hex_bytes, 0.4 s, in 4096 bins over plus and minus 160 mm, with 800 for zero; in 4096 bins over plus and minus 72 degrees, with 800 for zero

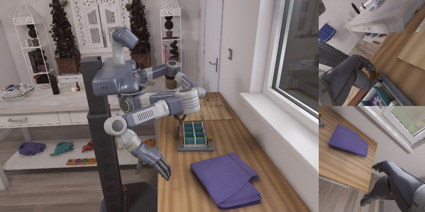R -56 553 649, 0 100 0, 99 0 -14, 96, tips 15 -12 123, 21 106 124, 4 106 125, -13 107 122, -28 104 102. L 109 664 1309, -4 100 1, 92 4 -40, 18, tips 17 -30 124, 23 -63 125, 6 -64 125, -9 -40 58, -21 -40 53. Base. Camera 755, -2 40 92, 100 5 0

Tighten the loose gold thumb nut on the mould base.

8008008008008008000008008008008008008008008008008008008008008008008047FE802802815A8BF717E682980D8017F08037F97E680D8037E97F67FB7F37F8800800800
